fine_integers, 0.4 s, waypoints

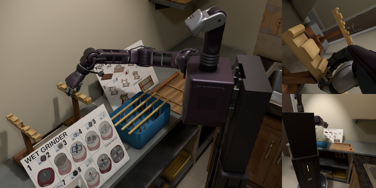R 630 -145 256, 28 -15 -95, 48 88 0, 21, tips 13 21 104, 20 55 106, 5 55 106, -9 36 47, -18 35 43. Base. Camera 167 907 1079, 11 -79 -60, -99 -14 1
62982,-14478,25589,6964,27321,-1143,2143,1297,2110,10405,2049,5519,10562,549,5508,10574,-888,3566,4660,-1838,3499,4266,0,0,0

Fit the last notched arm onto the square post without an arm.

62964,-14435,24895,6965,27313,-1140,674,1330,3313,10104,1887,4977,10363,543,4766,10334,-907,3586,4632,-1773,3419,4328,5,9,-1
